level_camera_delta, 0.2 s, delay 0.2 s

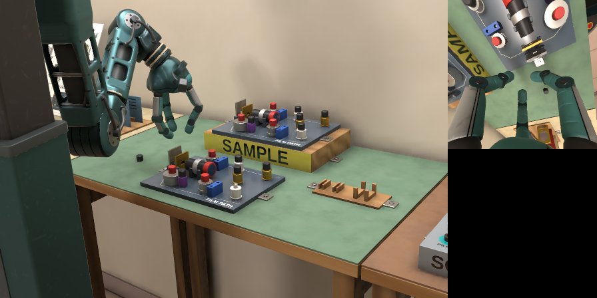R -129 388 1204, 6 100 4, -99 6 10, 35, tips 0 -26 153, 22 13 152, -22 13 152. Base. Camera 480, -2 35 94, 100 6 0

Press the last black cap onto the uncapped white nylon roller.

R421526541496476505499t500500500i500500500m500500500 B500500500
